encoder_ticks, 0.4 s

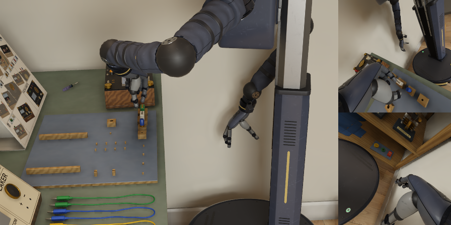R joints -44 21 -14 86 -4 -22 25, 70 -264 533, -33 -3 -94, 94 7 -33, 96, tips 15 -12 123, 21 106 124, 4 106 125, -13 107 122, -28 104 102. L joints 59 75 -78 119 110 -62 -73, 349 240 927, 1 0 -100, 27 96 0, 12, tips 15 -28 125, 15 -67 125, 6 -43 74, -10 -40 66, -21 -39 60. Torso joints 742. Base. Camera -102 1770 1658, 20 -88 -44, -98 -21 -4
1547,2286,1886,3029,1997,1795,2330,96,15,-12,123,21,106,124,4,106,125,-13,107,122,-28,104,102,2723,2896,1155,3402,3297,1337,1221,12,15,-28,125,15,-67,125,6,-43,74,-10,-40,66,-21,-39,60,742,0,0,2048

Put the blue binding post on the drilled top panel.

1547,2286,1886,3029,1997,1795,2330,96,15,-12,123,21,106,124,4,106,125,-13,107,122,-28,104,102,2705,2911,1150,3397,3299,1345,1192,12,15,-28,125,15,-67,125,6,-43,74,-10,-40,65,-21,-39,59,742,0,0,2048
